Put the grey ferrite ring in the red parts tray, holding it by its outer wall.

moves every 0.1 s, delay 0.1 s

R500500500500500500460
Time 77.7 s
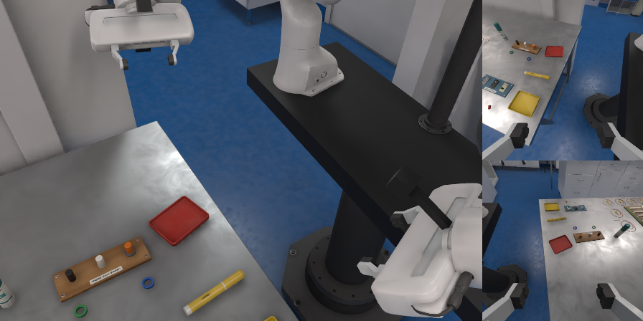C545 R456614429522557420406491468080e534526522 L548620331440564549563500577080e636530394

R499502494501501500460
R498506485503502500460
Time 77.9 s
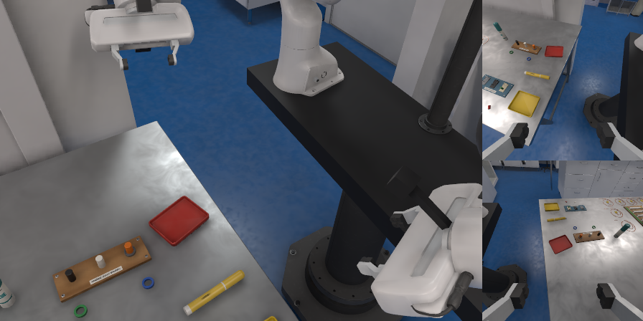C545 R455614429521557420406491468080e534526522 L548620332440564549563500577080e636530394

R498512472505502499500
R496517462506504499460
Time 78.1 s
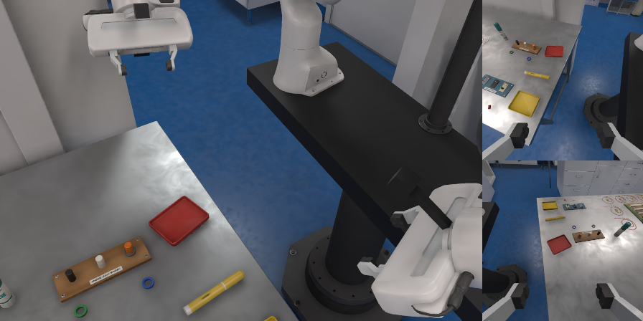C545 R455616425520559422405492469067e532526520 L548620331440564549563500578080e636530394

R495520456508505500500
R496522454508505500500
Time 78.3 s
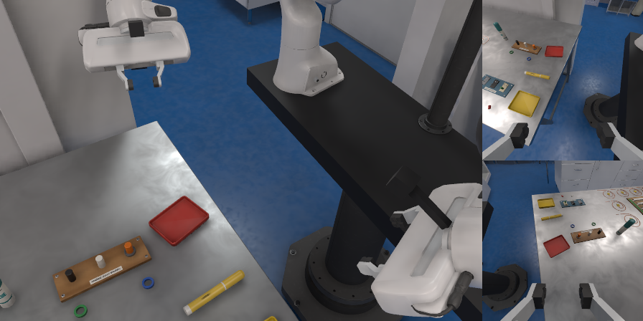C545 R454620416519563425404495472038e528527515 L547620332440564549563500578080e636530394

R495523453508506500500
R495524454508507500500
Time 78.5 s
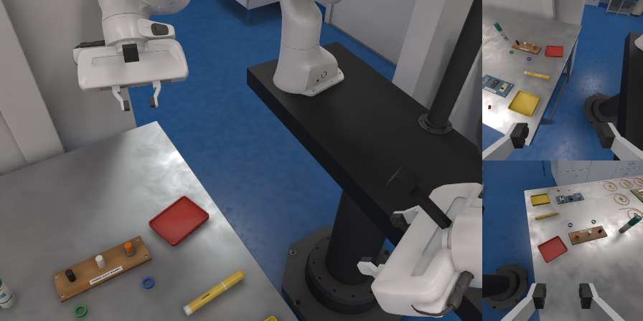C545 R453625405516568428403497475038e523530508 L548620332440564549563500578080e636530394

R496524455507506501500 L500500500
R495526456507506501500
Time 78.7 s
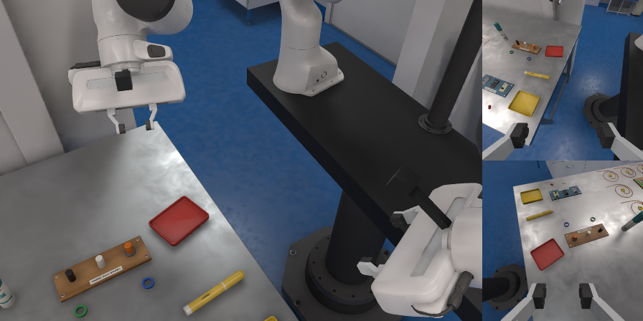C545 R452630395513572432402499480038e519534500 L548620331440564549563500578080e636530394

R495528457507507501500
R496530458507507501500
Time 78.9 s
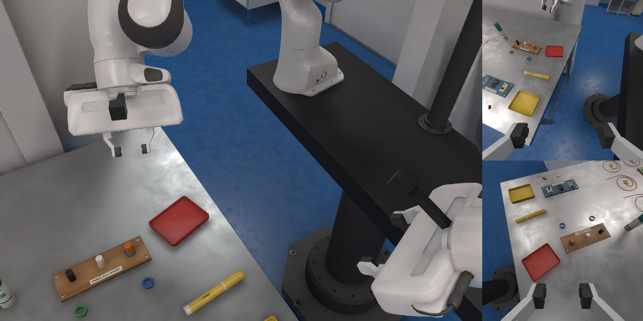C545 R451636386511576436401500484038e515539493 L547620332440564549563500578080e637530394

R496531459507507501500
R495534461507507501500
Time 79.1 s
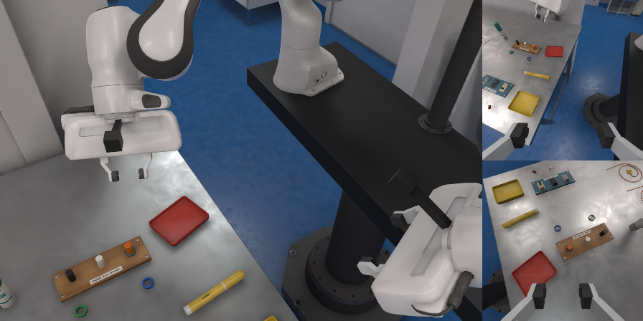C545 R450643376507580441401501489038e512545485 L548620332440564549563500578080e636530394

R496534466506506501500
R497532472505505502500
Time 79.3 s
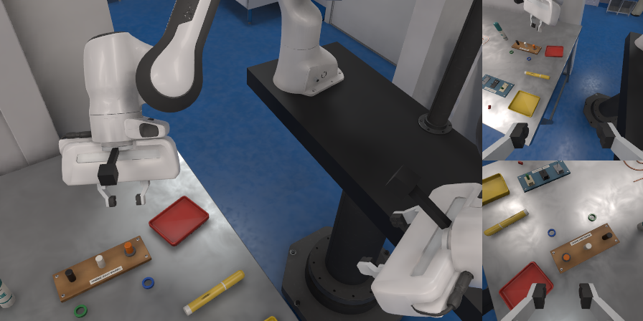C545 R449650368505584445400501494038e511552476 L547620332440564549563500578080e636530394

R498525480504504502500
R499518487503503501500
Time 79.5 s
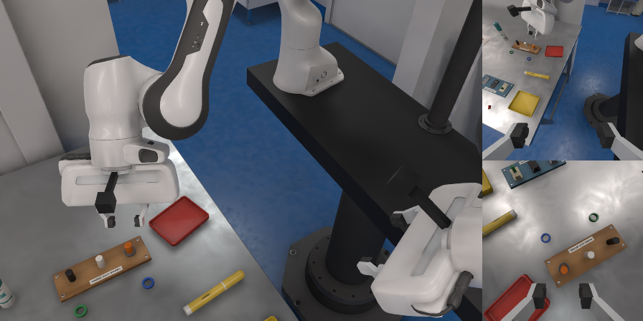C545 R449657362502586449400501497038e511559470 L547620332440564549563500578080e636530394

R498510494
R499504498500501501500
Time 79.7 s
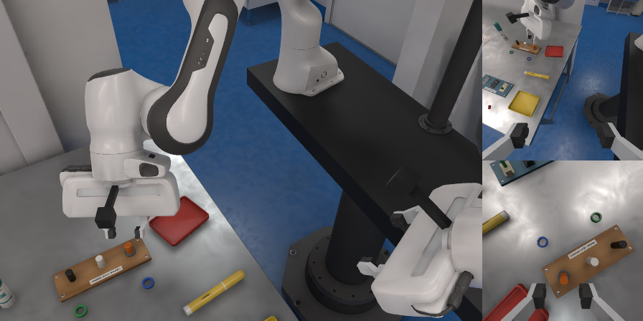C545 R448660360501587451400501499038e511564466 L547620332440564549563500578080e636530394

hold
hold
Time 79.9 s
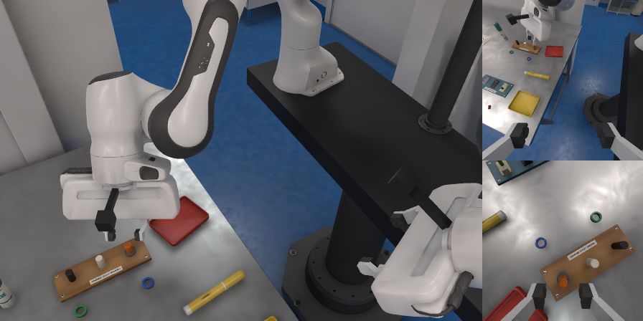C545 R448661360500587451400500499038e511565466 L548620331440564549563500578080e636530394

R500501500
R500506500
R499513500
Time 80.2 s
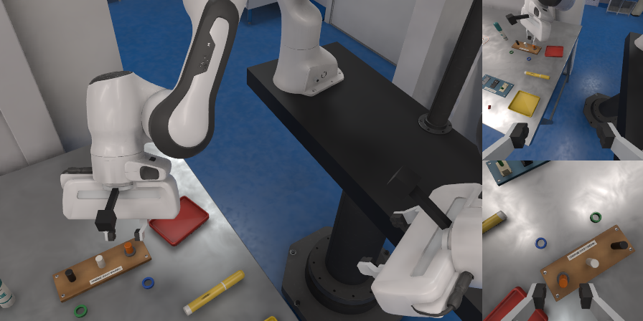C545 R448661360500587450400500499038e511565466 L548620331440564549563500578080e636530394

R499517500
R499518499
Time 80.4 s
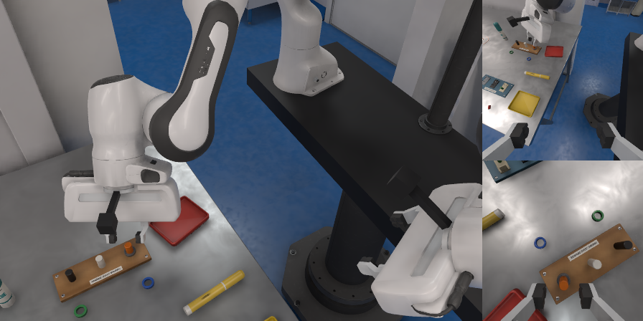C545 R448663360500587451400500499038e510566465 L548620332440564549563500578080e636530394

R500515499
R500513500
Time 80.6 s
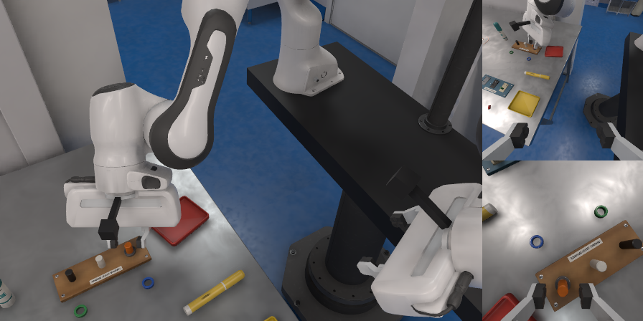C545 R448667360500587451400500499038e510569464 L548620332440564549563500578080e636530394

R500508500
R500504499
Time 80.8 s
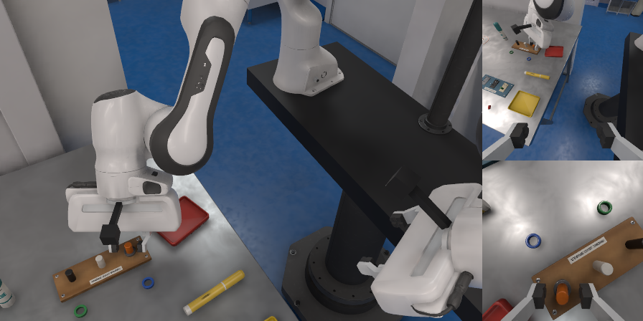C545 R448670360500587450400500499038e509570463 L548620332440564549563500578080e636530394

hold
hold
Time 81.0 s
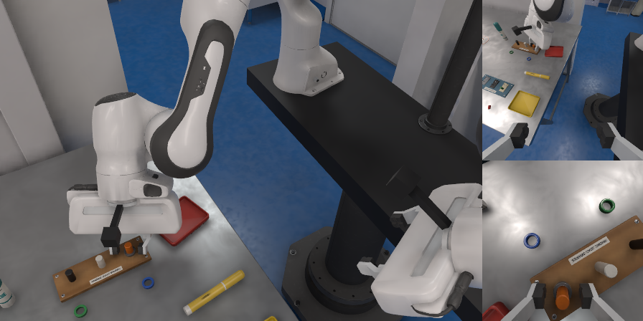C545 R448671359500587450400500499038e509571463 L548620331440564549563500578080e636530394

R500500500500500500478
hold
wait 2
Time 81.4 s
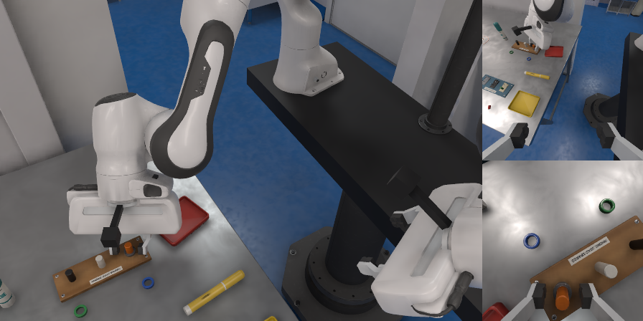C545 R448671359500587450400500499038e509571463 L548620331440564549563500578080e636530394

hold
hold
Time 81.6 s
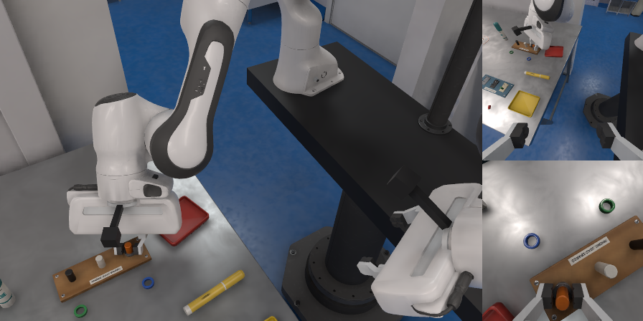C545 R448671359500587450400500499021e509571463 L548620332440564549563500578080e636530394

hold
R500500500500500500490
hold
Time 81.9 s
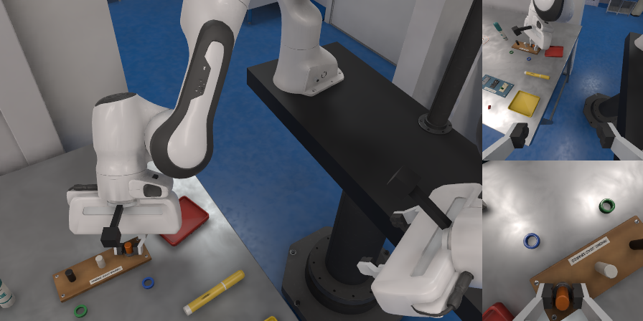C545 R448671359500587450400500499021e509571463 L548620332440564549563500578080e636530394

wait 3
R500495501
R500489501
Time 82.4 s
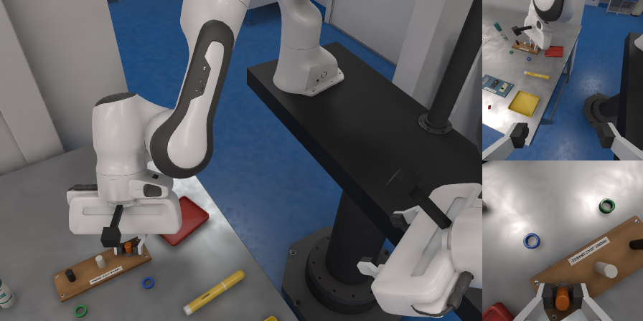C545 R448671359500587450400500499021e509571463 L548620332440564549563500578080e636530394

R500480500
R502475502
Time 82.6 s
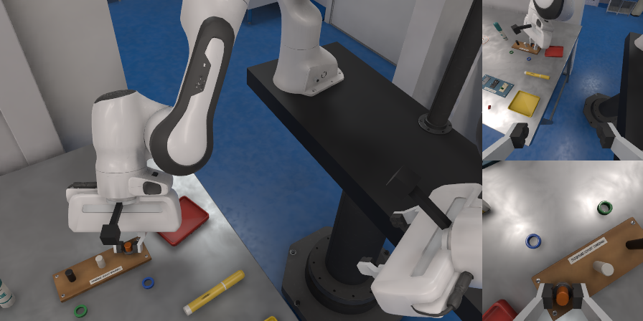C545 R448669360500587450400500500021e509570464 L548620332440564549563500578080e636530394

R511473510500499500500
R522478519501498500500
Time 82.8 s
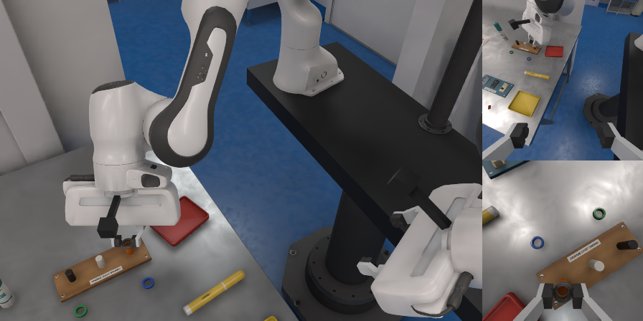C545 R448664360500587450400500500021e510566465 L547620331440564549563500577080e636530394

R531489527502498500500
R536500531502497499500
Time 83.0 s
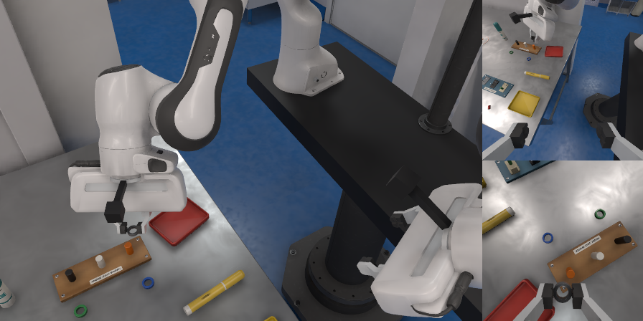C545 R453658364500587450400499498021e513559469 L548620332440564549563500577080e636530394

R533510529
R526515524502498499500
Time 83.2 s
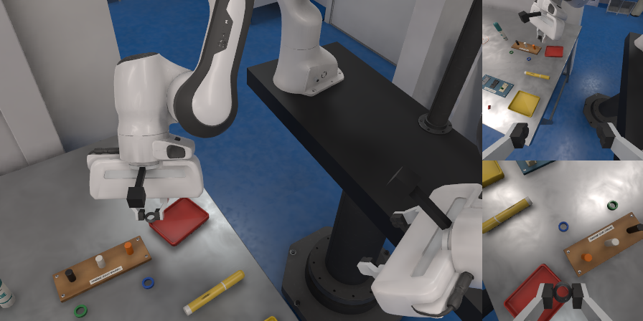C545 R461658371501587451400499496021e516553473 L548620331440564549563500577080e636530394

R518517516
R510513508501499500500
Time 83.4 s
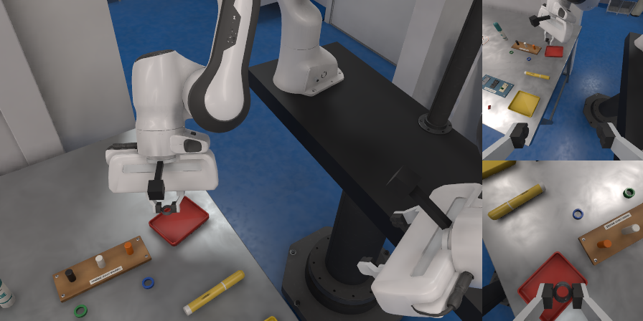C545 R467661376502587451400500495021e517550475 L548620331440564549563500577080e636530394

R504508503
hold
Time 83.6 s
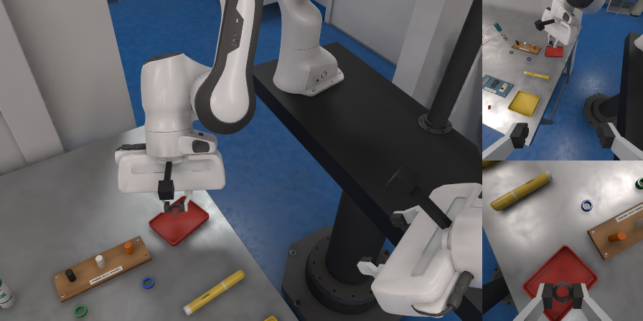C545 R469664378502588452400500494021e517550475 L547620332440564549563500577080e636530394

hold
R500501500
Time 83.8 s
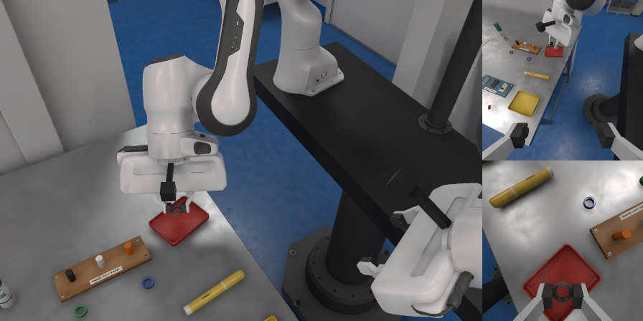C545 R469664379503588452400500494021e517550475 L548620332440564549563500577080e636530394

R500502500
R500508501
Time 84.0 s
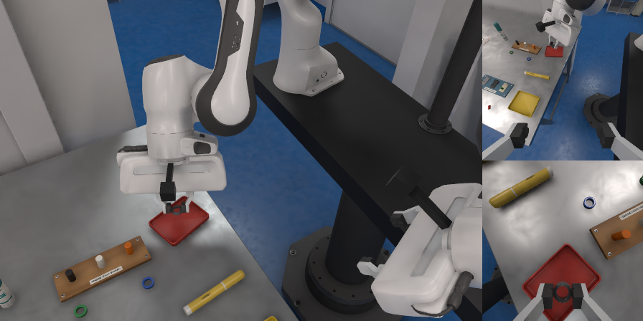C545 R469664379503588452400500494021e517550475 L548620332440564549563500578080e636530394

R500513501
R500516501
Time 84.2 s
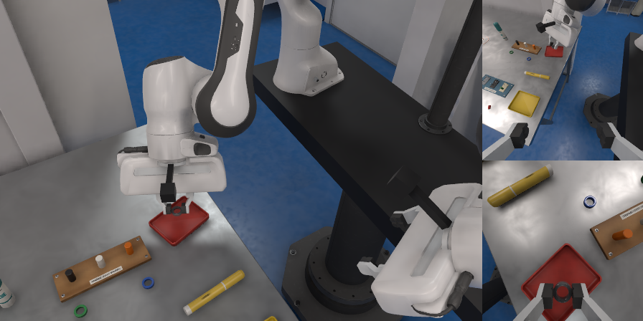C545 R469666379503588452400500494021e516551474 L548620332440564549563500578080e636530394

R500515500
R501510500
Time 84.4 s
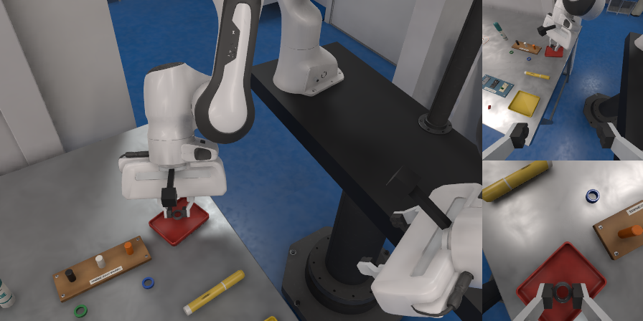C545 R469669379503588452400500494021e515553473 L548620332440564549563500578080e636530394

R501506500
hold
